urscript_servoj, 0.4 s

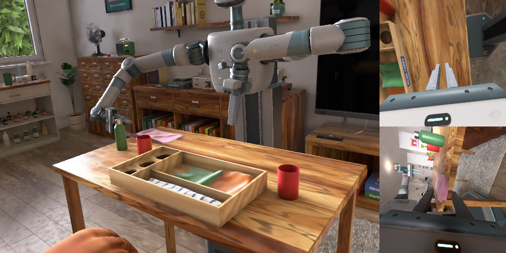R joints 70 76 -114 77 -4 82 -42, 439 -461 12, 0 98 -19, 0 -19 -98, 60. L joints 99 55 -99 135 95 -74 -12, 439 170 132, 0 -17 -99, -100 0 0, 16. Torso joints 608. Base. Camera 1425 802 460, -73 -63 -28, -64 77 -6
servoj([1.2297, 1.3336, -1.9857, 1.3363, -0.0728, 1.4344, -0.7356]) # right
rq_move(135) # right
servoj([1.7286, 0.9686, -1.7232, 2.3490, 1.6557, -1.2932, -0.2046]) # left
rq_move(223) # left
set_torso([0.608])
set_base([0.000, 0.000, 0.0000])

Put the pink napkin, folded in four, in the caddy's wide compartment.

servoj([1.1470, 1.2774, -1.9939, 1.3087, 0.0315, 1.4681, -0.8262]) # right
rq_move(136) # right
servoj([1.7278, 0.9694, -1.7238, 2.3493, 1.6540, -1.2926, -0.2050]) # left
set_base([0.000, 0.000, -0.0003])
